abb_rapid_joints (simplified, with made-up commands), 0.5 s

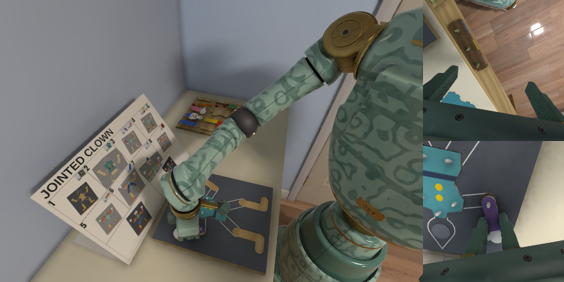R joints 43 24 -36 84 84 -127 100, 512 -225 43, 0 0 -100, 41 91 0, 20. L joints 106 33 -111 115 -114 86 -124, 412 120 178, 0 0 -100, 0 100 0, 110. Torso joints 337. Base. Camera 596 7 603, -39 -61 -69, -85 53 1
T_ROB_R: MoveAbsJ [42.9,24.1,-35.8,84.3,84.0,-127.4,99.7], v10, fine, tool0;
T_ROB_R: g_MoveTo 20.0;
T_ROB_L: MoveAbsJ [106.4,32.5,-110.7,115.0,-114.2,86.2,-124.2], v10, fine, tool0;
T_ROB_L: g_MoveTo 110.0;
Set_torso [336.8];
Set_base [0.0,0.0,0.0];

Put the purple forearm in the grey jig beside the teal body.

T_ROB_R: MoveAbsJ [42.4,24.0,-35.8,84.2,83.1,-126.6,99.2], v10, fine, tool0;
T_ROB_R: g_MoveTo 17.9;
Set_base [0.0,0.1,0.0];
